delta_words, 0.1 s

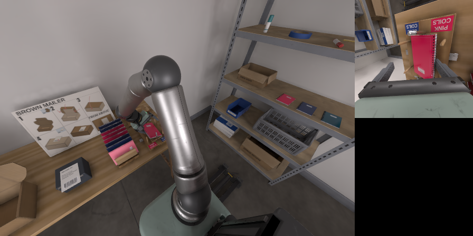R -176 593 498, 39 87 31, -69 50 -52, 110. Base. Camera 1489, 0 72 69, 100 0 0

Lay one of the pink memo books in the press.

R right 2 down 11 away 2 tipnear 4 tipleft 4 open 1 B500500500
